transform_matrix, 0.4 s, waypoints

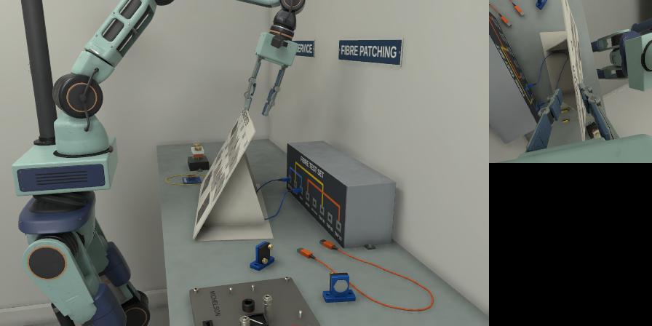R 492 -40 293, -33 1 -94, -94 3 33, 41. Base. Camera 226 -1198 460, 19 95 -27, 98 -20 -1
matrix: -0.033 -0.943 -0.332 0.492 -0.999 0.030 0.014 -0.040 -0.003 0.332 -0.943 0.293; gripper: 0.041
base: 0.000 0.000 0.000

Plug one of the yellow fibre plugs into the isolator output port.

matrix: -0.146 -0.924 -0.355 0.484 -0.989 0.137 0.048 -0.046 0.004 0.358 -0.934 0.300; gripper: 0.045
